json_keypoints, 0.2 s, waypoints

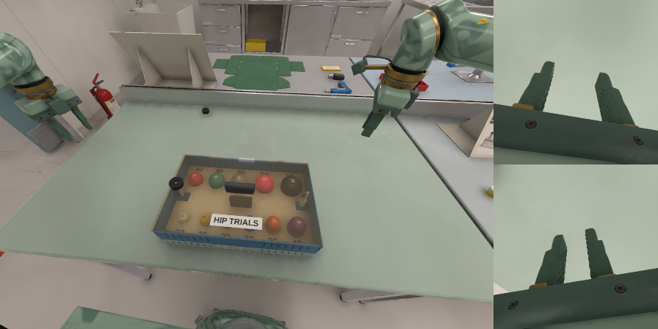R 611 -253 161, 0 -1 -100, 94 -33 0, 24. L 545 591 107, 0 0 -100, 94 -33 0, 50. Base. Camera 193 11 456, 64 9 -76, 14 -99 0
{"right": {"points": [610.8, -252.4, 281.1, 590.3, -245.8, 161.1, 631.6, -260.4, 161.2]}, "left": {"points": [545.0, 591.7, 227.5, 578.2, 579.6, 107.6, 512.4, 602.7, 107.4]}, "base": [0.0, 0.0, 0.000]}

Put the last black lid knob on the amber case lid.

{"right": {"points": [610.3, -252.5, 281.5, 589.9, -245.9, 161.4, 631.2, -260.5, 161.5]}, "left": {"points": [544.4, 591.6, 227.9, 577.7, 579.7, 108.0, 512.0, 602.7, 107.7]}, "base": [3.2, 29.8, -0.123]}
